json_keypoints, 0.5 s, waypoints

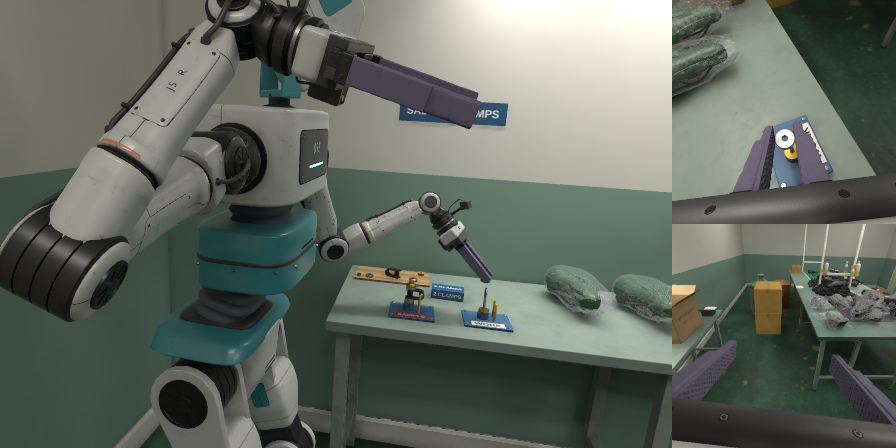R 398 -380 1303, 96 -1 -29, -4 -99 -11, 128. L 544 429 872, 69 -13 -72, -20 -98 0, 26. Base. Camera 376 -888 1285, -20 95 -22, 98 21 5
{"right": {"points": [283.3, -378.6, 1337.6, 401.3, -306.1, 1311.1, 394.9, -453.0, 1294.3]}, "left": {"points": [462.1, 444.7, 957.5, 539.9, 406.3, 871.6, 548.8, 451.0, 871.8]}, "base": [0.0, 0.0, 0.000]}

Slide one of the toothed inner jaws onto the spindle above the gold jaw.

{"right": {"points": [283.1, -378.5, 1337.6, 401.1, -306.0, 1311.1, 394.8, -452.9, 1294.3]}, "left": {"points": [466.7, 440.7, 947.3, 546.8, 412.5, 861.9, 551.2, 432.0, 861.9]}, "base": [-0.1, 0.0, 0.000]}
